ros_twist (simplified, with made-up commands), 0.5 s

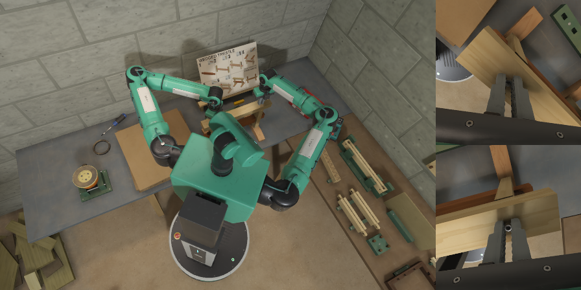R 665 -26 273, -1 -1 -100, 67 -74 0, 9. L 447 178 272, 0 0 -100, 99 -12 0, 8. Base. Camera -337 -91 1527, 45 13 -88, 37 -93 5

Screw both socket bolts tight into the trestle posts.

right_twist: {linear: {x: -0.001, y: 0.000, z: 0.000}, angular: {x: 0.00, y: -0.01, z: -1.86}}
right_gripper: {position: 0.000}
left_twist: {linear: {x: 0.000, y: 0.000, z: 0.002}, angular: {x: 0.00, y: 0.00, z: -1.86}}
left_gripper: {position: 0.000}
cmd_vel: {linear: {x: 0.000, y: 0.000}, angular: {z: 0.000}}
